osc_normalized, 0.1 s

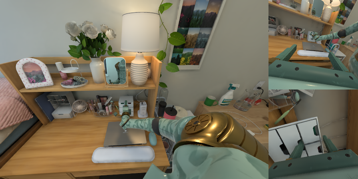R 597 -498 152, 71 -70 0, 0 0 100, 65. L 289 92 237, 48 -88 -7, -88 -48 5, 110. Camera 103 -67 712, 57 -64 -52, -74 -67 0

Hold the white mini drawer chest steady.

[-0.015, 0.013, -0.017, 0.000, 0.000, 0.000, -0.17, 0.000, 0.000, 0.000, 0.000, 0.000, 0.000, -1.00]
